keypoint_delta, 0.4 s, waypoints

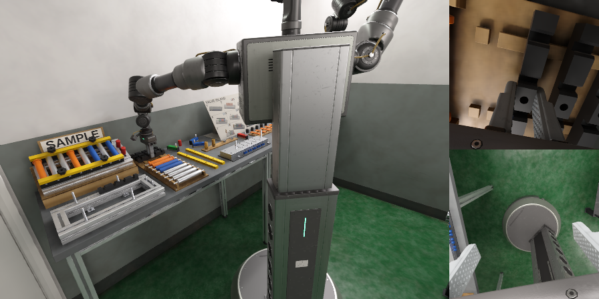R 497 102 1122, 0 100 0, 81 0 -58, 110. L -463 489 1199, 0 100 0, -69 0 73, 20. Base. Camera 525, -3 38 93, 100 7 0

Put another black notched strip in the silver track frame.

R500500500 L513429476504500496497500503
